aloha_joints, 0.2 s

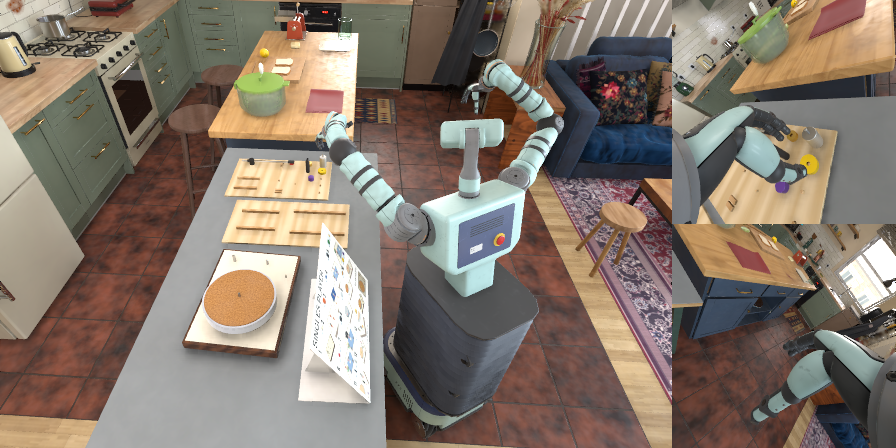R joints 117 93 -55 103 135 -126 93, 496 -333 322, 0 0 -100, 98 -20 0, 81, tips 13 -11 103, 20 89 104, 6 89 106. L joints 132 50 -124 65 122 -56 79, 732 203 135, 3 -17 -99, -93 -36 3, 46, tips 12 -10 104, 20 -69 105, 6 -69 105. Torso joints 143. Base. Camera -640 856 1089, 66 -34 -68, -45 -89 1
[2.301, 0.869, -2.161, 1.141, 2.122, -0.981, 1.373, 0.58, 0.012, -0.010, 0.104, 0.020, -0.069, 0.105, 0.006, -0.069, 0.105, 2.044, 1.620, -0.957, 1.801, 2.349, -2.194, 1.629, 1.00, 0.013, -0.011, 0.103, 0.020, 0.089, 0.104, 0.006, 0.089, 0.106, 0.143, 0.000, 0.000, 0.000]

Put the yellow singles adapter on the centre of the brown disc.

[2.232, 0.802, -2.182, 1.079, 2.048, -1.018, 1.463, 0.58, 0.013, -0.010, 0.104, 0.020, -0.069, 0.105, 0.005, -0.069, 0.105, 2.049, 1.621, -0.957, 1.799, 2.355, -2.201, 1.632, 1.00, 0.013, -0.010, 0.103, 0.020, 0.089, 0.104, 0.006, 0.090, 0.105, 0.142, 0.000, 0.000, -0.001]
